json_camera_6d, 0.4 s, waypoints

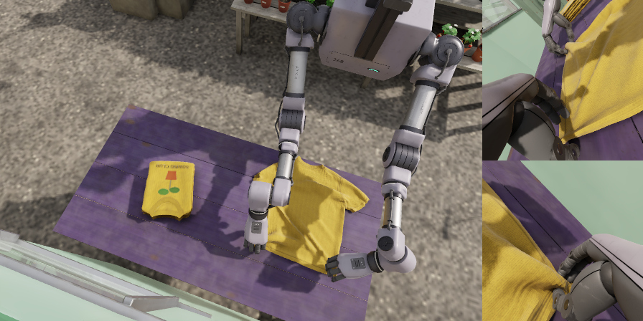R 68 284 1105, -1 43 90, -5 90 -43, 17, tips 17 40 119, 22 68 124, 5 77 124, -14 79 122, -35 78 110. L 335 371 1055, -17 54 82, 98 11 13, 37, tips 15 -21 124, 23 -72 125, 5 -73 125, -13 -73 122, -34 -74 109. Base. Camera 1138, 1 -41 -91
{"right": {"position": [0.068, 0.284, 1.105], "rotation": [0.999, 0.048, -0.009, -0.047, 0.904, -0.426], "gripper": 0.017, "thumb": [0.017, 0.040, 0.119], "index": [0.022, 0.068, 0.124], "middle": [0.005, 0.077, 0.124], "ring": [-0.014, 0.079, 0.122], "little": [-0.035, 0.078, 0.110]}, "left": {"position": [0.335, 0.371, 1.055], "rotation": [0.017, -0.832, 0.555, 0.985, 0.110, 0.134], "gripper": 0.037, "thumb": [0.015, -0.021, 0.124], "index": [0.023, -0.072, 0.125], "middle": [0.005, -0.073, 0.125], "ring": [-0.013, -0.073, 0.122], "little": [-0.034, -0.074, 0.109]}, "base": [0.000, 0.000, 0.000]}

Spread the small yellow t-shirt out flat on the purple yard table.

{"right": {"position": [0.067, 0.286, 1.105], "rotation": [0.999, 0.049, -0.007, -0.047, 0.901, -0.431], "gripper": 0.023, "thumb": [0.015, 0.031, 0.124], "index": [0.023, 0.067, 0.124], "middle": [0.005, 0.073, 0.125], "ring": [-0.012, 0.067, 0.122], "little": [-0.033, 0.068, 0.110]}, "left": {"position": [0.335, 0.370, 1.056], "rotation": [0.017, -0.832, 0.554, 0.985, 0.110, 0.134], "gripper": 0.036, "thumb": [0.015, -0.020, 0.124], "index": [0.023, -0.073, 0.126], "middle": [0.005, -0.073, 0.125], "ring": [-0.013, -0.073, 0.122], "little": [-0.034, -0.074, 0.109]}, "base": [0.001, 0.000, 0.000]}
